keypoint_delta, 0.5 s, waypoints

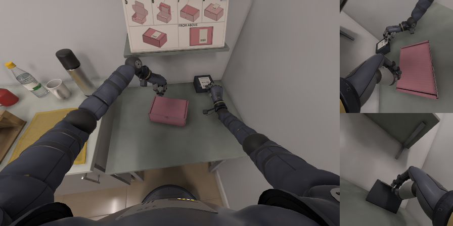R 256 592 645, -18 40 90, -5 -91 40, 0, tips 15 39 124, 24 51 126, 6 52 125, -10 41 56, -22 41 51. L -54 519 513, 0 100 0, -95 0 -32, 0, tips 15 -42 124, 23 -51 125, 6 -50 125, -10 -41 61, -22 -41 55. Base. Head -3 54. Camera 671, 0 81 59, 100 0 0

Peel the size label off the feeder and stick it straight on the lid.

R506480458500501500500501500t501513495i498492497m500493496r500502499l500501500 L500500501500501499500501499t500496499i499503499m500502499r500500500l501501499 B500500500 E499500
